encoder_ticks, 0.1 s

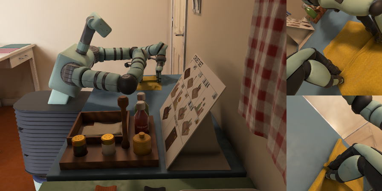R joints 100 54 -54 116 116 -78 21, 492 2 14, 0 1 -100, 9 100 1, 0, tips 12 31 105, 18 42 106, 4 42 105. L joints 104 43 -54 81 131 -88 -10, 604 -8 14, 0 -1 -100, 9 100 -1, 0, tips 12 -30 105, 17 -41 105, 4 -40 106. Torso joints 46. Base. Camera 503 -1421 482, 0 93 -37, 100 -1 -2
3189,2664,1431,3369,3364,1163,2284,0,12,31,105,18,42,106,4,42,105,3232,2535,1429,2973,3537,1042,1934,0,12,-30,105,17,-41,105,4,-40,106,46,0,0,2048

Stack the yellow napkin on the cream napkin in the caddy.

3186,2664,1430,3368,3363,1163,2282,0,15,55,95,16,26,99,4,35,102,3229,2534,1429,2972,3535,1043,1932,0,15,-54,95,16,-26,98,4,-33,102,46,0,0,2048
